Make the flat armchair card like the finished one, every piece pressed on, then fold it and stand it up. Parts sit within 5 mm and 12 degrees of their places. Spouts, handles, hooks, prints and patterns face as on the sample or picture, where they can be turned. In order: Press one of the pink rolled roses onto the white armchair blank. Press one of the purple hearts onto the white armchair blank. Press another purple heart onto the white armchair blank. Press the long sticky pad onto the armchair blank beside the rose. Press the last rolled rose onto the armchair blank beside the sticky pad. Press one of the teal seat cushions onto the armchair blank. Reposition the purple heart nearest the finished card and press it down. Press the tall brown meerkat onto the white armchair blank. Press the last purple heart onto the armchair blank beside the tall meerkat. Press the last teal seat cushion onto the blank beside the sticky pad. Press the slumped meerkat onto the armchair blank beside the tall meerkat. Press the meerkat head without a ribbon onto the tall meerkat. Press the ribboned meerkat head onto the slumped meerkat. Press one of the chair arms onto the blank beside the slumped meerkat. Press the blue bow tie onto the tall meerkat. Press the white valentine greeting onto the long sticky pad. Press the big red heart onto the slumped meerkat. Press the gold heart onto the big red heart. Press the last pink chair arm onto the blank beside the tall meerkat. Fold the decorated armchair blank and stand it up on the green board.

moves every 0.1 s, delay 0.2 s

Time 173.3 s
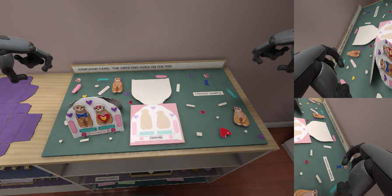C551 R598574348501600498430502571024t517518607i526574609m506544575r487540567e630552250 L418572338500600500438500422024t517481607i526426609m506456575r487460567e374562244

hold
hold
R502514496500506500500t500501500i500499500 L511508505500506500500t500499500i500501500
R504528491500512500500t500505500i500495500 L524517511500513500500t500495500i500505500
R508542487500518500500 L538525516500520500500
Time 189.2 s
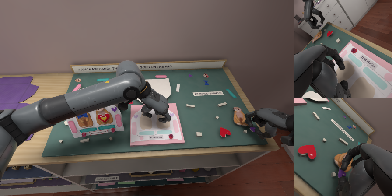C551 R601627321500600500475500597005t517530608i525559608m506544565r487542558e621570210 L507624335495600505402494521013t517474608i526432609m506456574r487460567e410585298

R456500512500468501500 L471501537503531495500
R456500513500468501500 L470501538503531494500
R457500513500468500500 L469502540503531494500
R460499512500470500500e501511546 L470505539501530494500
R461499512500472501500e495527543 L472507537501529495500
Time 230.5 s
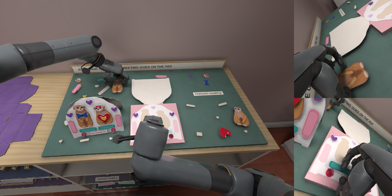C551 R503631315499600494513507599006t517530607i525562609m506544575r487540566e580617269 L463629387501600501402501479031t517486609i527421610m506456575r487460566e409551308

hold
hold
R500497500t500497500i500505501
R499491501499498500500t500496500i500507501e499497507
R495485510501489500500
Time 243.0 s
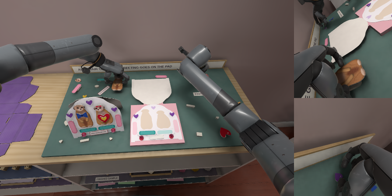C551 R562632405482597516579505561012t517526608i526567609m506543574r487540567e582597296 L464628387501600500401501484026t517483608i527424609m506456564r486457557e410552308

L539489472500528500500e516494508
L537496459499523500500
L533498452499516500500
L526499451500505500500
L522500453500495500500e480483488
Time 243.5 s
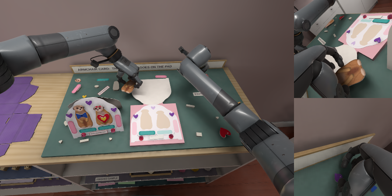C551 R562633404482597516579505561012t517526608i526567609m506543574r487540567e582597296 L483621373501600500404501526026t516483608i527424609m506456564r486457556e416549312

L520500454500485500500e479478486
L519501456500479500500e482473485
L516502461500478499500e490471488
L512503468500479499500e499469492
L509505474500480500500
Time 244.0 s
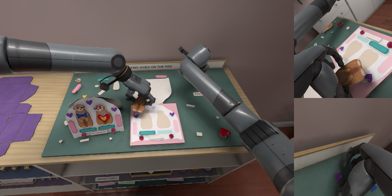C551 R562632405482597516579505561012t517526608i526567609m506543574r487540567e582597296 L495621349500600501400500506026t516483608i527424609m506456564r486457556e407539306

L507510480499485500500
L505514486499491499500
L503510493e502502502
L500504498500498499500e501501501
L500500500
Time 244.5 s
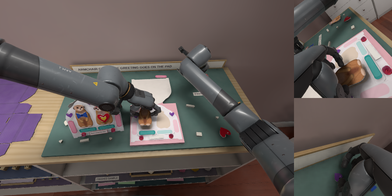C551 R562632405482597516579505561012t517526608i526567609m506543574r487540567e582597296 L499626337501600500402501480026t516483608i527424609m506456564r486457556e409526304

L500500500500500500500
L500500500
hold
R500501500 L500501500
R498504500500501500500 L501504500
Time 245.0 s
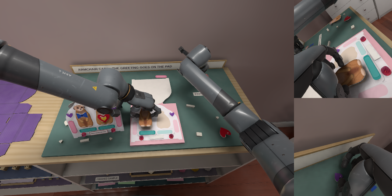C551 R562632405482597516579505561012t517526608i526567609m506543574r487540567e582597296 L499626337501600500402501479026t516483608i527424609m506456564r486457556e410526304

R497507501500502500500 L502508500
R498508501500502500500 L503510500
R500508500 L503510500
R501508500 L501508501
R500506500 L500506500
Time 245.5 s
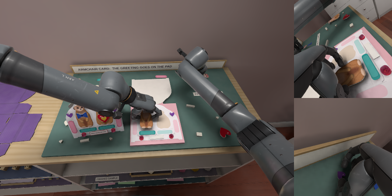C551 R561636405482597516580505559012t517526608i526567609m506543574r487540567e581598297 L500630337501600500402501479026t516483608i527424609m506456564r486457556e410530305

L500504499
R500502499
Rt500499500
hold
Rt500502500i500497500 Lt501493498i499506498
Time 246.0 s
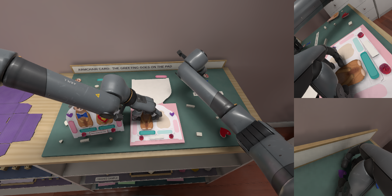C551 R561637405482597517580505559012t518527608i526567609m506543574r487540567e580598296 L500632337501600500402501479026t516483608i527424609m506456564r486457556e409533306

R500501500t500505500i500495500 Lt501498500i500502500
L500499501t500501500i500499500
Ri500495500 Li500498500
Ri500495500 L500499500t500503500i500497500
Rt500499500 L500494500t500503501i500498501m500501504r500501503
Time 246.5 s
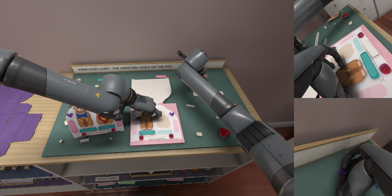C551 R561637405482597516580505559006t518530607i525562609m506543574r487540567e580598296 L500632338501600500402501479027t517483608i527424609m506456564r486457556e409533306

Ri500499499 L499490500m500500506r500501505
Rt500501499i500498498m500500497r500500497 L492493500500500502500t501501500m500500506r500501505
L484498500499499504500m500500506r500501506
Rt500504499i500496499m500500497r500500497 L481500499499500504500m500500505r500501505e497489494
Rm500500497r500500497 L483500499499500504500m500500504r500501504e494496494
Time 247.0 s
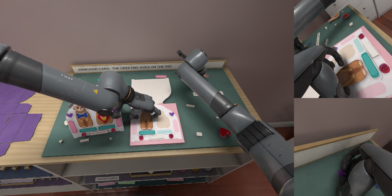C551 R561637405482597516580505559006t518530607i525560608m506543573r487540565e580598296 L498629337499600500402499479031t517486609i527422610m506456570r487459561e409529305

Rm500500497r500500497 L490502499499500503500e495501497
Rm500500497r500500497 L497505500r500500501
Rt500503499i500497499m500500497r500500497 L500506500r500500501
Rm500500497r500501498 L501506500
L500505500
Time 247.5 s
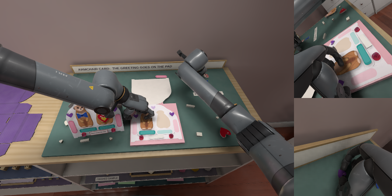C551 R561637405482597516580505559005t517530607i525560609m506544568r487540561e580598296 L492630337494600499403494478031t517486608i527422610m506456575r487460566e407527303

Rm500501498r500501499
Rr500501499 Li500498501
hold
R500500500 L499501500t500497499i500502500
R500496500 L499497500t500491499i499508500
R499490500500498500500 L500491501t500494500i500501500
R494481495500490500500t501502499i500498499m500500501r500500501 L503487504500500501500t500497499i500503499m500500499r500500498
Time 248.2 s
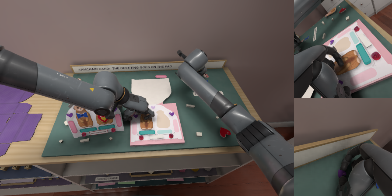C551 R561637405482597516580505559006t517530607i525560609m506545565r487542558e580598296 L492631337495600499402495479030t517486608i527422609m506456575r487460567e407528304

R490476489500482500500m500500502 L507486507500499502500t500498499i500503499m500500497r500500497
R486481485500475500500m500499503r500500502 L512488516501499504500t500498500i500505500m500500501r500500501
R483488484500470501500e523499486 L515490527501498505500i500504501m500500501r500500502
R482494483499469501500e522498487 L510492542501496507500t500497501i500504501m500500502r500500502
R482497483499469500500t500503499i500497499e519497489 L500494551501494508500t500497500
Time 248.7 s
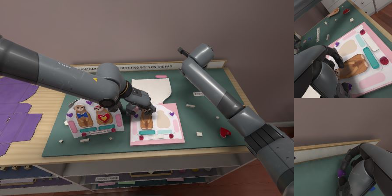C551 R557628401479597512563504577006t517530607i525560609m506544567r487542559e587599293 L495625341492600499403492477019t518479607i526429608m506456573r487460565e411524305

R481498483500469500500 L481496549501492507500t500497500
R480499483500468501500t501504499i500496499m500501499 L463497544501491506500t500499499i500502499m500500499r500500499
R480499482499468501500i500496498m500501498r500500499 L451498537502488504500i500500499m500500501r500500499e488502495
R480499482499469501500t501505499r500500498 L446500532502485502500i500501499m500501500e485499492
R481500483499469501500m500500498 L444500530502482501500t500499500i500499500m500500501r500500501e483499490
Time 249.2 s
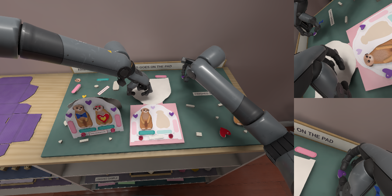C551 R546626390476597498509504600005t517530607i525560609m506544568r487542560e596597287 L488622365479598498408480466014t518475608i526433609m506456575r487460567e417527309

R482500483500469500500 L444501528503480499500i500499501r500500501e482500489
R481500483500469500500 L444503527503477497500e483502490
R480499483499469501500 L444504528501475496500e486506493
R481500483499469501500 L447508531501473495500e492510498
R480500483499469500500 L454511532501474494500e497514503
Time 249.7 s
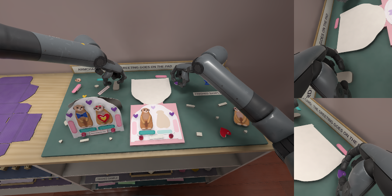C551 R536626380482597485452504587005t517530608i525560609m506544565r487542558e599593288 L458622381482598494426482435013t518474607i526433609m506456575r487460567e408527304

R481500482499469500500 L470514525500482496500
R480499482500468500500 L485515516500490498500
R481500482500468500500 L495510507500495499500
R481500482499469500500
R480500481499469500500t501504498
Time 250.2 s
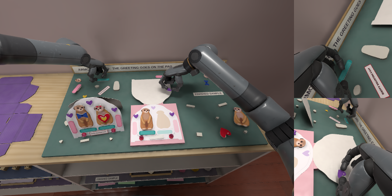C551 R526627370493597477411505545005t517530608i525560609m506544565r487542558e595589295 L438629395494599489455487412013t518474607i526433609m506456575r487460567e407535305

R480499481500469500500
R480500481500469500500t501503499i500497499m500500501r500500501
R480501482499469500500m500500502
R480503481499469500500r500500502
R481505481500470500500m500500502
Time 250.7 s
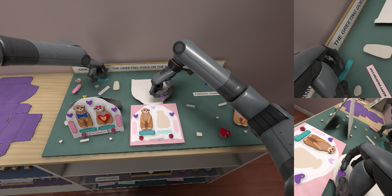C551 R516627360508597477401505487005t517530608i525560609m506544565r487542558e584587303 L437629395495599489456488411013t518474607i526433609m506456575r487460567e407535305

R484508485500476500500
R488510489500482500500
R494508494500490500500
hold
hold
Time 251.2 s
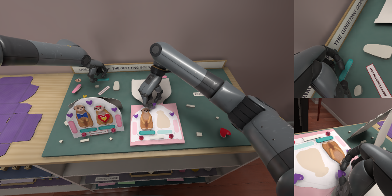C551 R507630351518597483419505441005t518530608i525559609m506544568r487542560e572585309 L437629395495599489456488411013t518474607i526433609m506456575r487460567e407535305

hold
R501503499500500500500 L499503500
R501506499500499500500 L498506499
R501507500 L499507499
R500506500 L500508500
